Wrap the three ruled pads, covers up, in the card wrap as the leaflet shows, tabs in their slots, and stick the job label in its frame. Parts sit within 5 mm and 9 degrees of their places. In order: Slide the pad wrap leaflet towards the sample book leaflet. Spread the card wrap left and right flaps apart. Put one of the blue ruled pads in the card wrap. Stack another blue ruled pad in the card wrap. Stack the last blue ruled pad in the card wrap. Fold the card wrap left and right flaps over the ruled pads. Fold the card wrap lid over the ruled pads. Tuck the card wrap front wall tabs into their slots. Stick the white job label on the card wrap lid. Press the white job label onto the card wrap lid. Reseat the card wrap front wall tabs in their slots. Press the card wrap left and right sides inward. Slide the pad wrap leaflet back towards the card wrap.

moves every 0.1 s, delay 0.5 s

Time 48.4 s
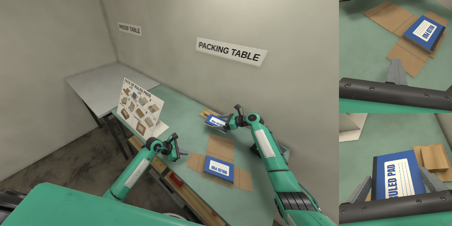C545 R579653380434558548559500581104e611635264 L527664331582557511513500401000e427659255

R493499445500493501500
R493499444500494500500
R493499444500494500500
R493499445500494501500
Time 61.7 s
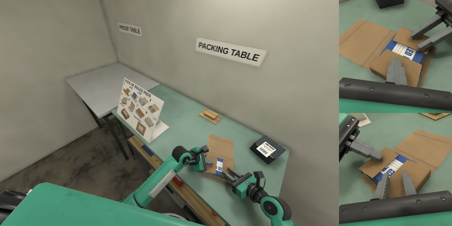C545 R572664310462545581591500542038e590646172 L559664319581557512502517401000e447660255

L519492539495498499500e526490532
R501507499498500500500 L523497546494498499500e530487535
R500507499 L524501547494498500500e530484536
L525503547495498500500e528481539
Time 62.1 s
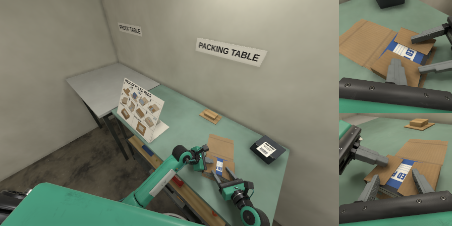C545 R566664310481531593598500520070e565647166 L560663320581557511503515401000e448660257

L527504547496498499500e520476546
L526506547497498499500e519472546
L525510547498499500500e525470539
L525517543499500500500e529467535
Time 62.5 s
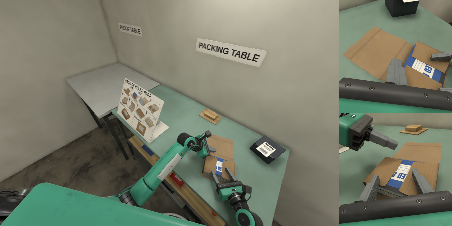C545 R566664311486526595599500514070e562646165 L566659333581557509505509401000e459656270

L523522539e525464536
L514519526e517472526
L505513513
L500510503
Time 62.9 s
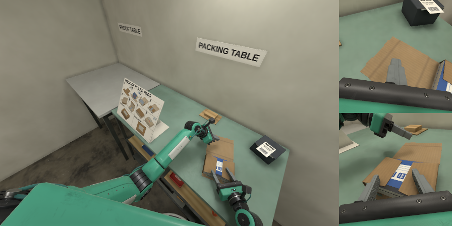C545 R566664310486526596599500514070e562646165 L579661357582557507508501400000e469646289

L499508500
L499506499
hold
hold
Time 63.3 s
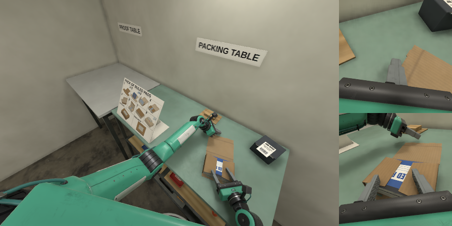C545 R566664310486526596599500514070e561646165 L588669373582557505507499400000e479631303

L498500496
L497499493
L496499492
L497498493
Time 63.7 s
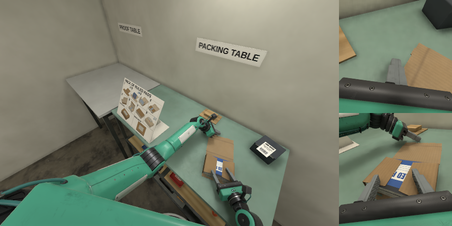C545 R566664310486526596599500514070e562646165 L589673374582557506507500400000e481630304

L498495496
L499492496
L498487496
L498483495
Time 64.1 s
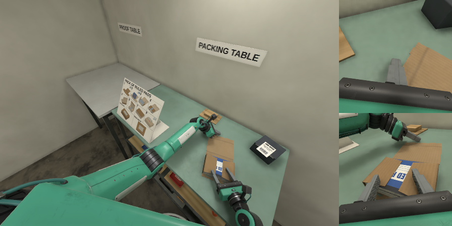C545 R566664310486526596599500514070e562646165 L588673373582557506508500400000e479632302

L498478493
L497475491
L496473489e495505497
L495472486
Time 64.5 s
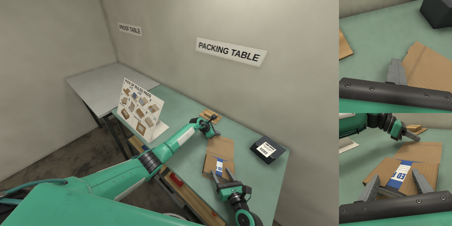C545 R566664310486526596599500514070e562646164 L588671371582557507508500400000e477634301

L493472482
L492473478
L491474475499500500500
L490476474
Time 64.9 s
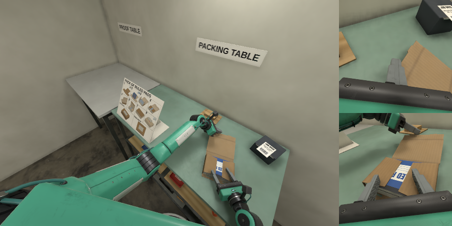C545 R566664310486526596599500514070e562646164 L587662369582557507508500400000e475635301

L489480477499500500500
L489485485499501500500e494506495
L489491506499506500500e497495509
L488496526499511500500e498483525
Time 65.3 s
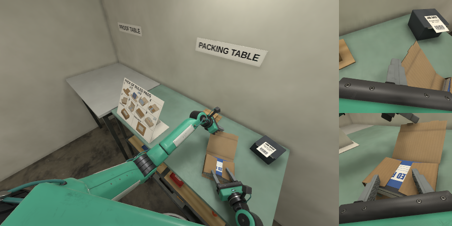C545 R566664310486526596599500514070e562646165 L585651364582557507508501400000e471638300

L484505536500513500500e497478530
L480513535500513500500e496479526
L485510521500509499500
hold
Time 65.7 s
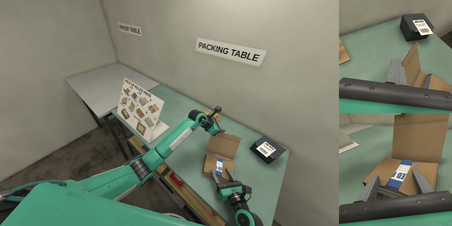C545 R566664310486526596599500514070e562646165 L581641355582557508509500400000e467642297

hold
hold
hold
hold
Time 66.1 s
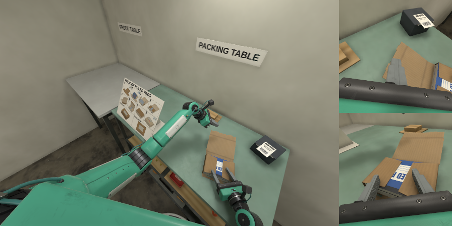C545 R566664310486526596599500514070e562646165 L574643368581558493491499400000e465634307

L500500500
L501500500
L501500500
hold
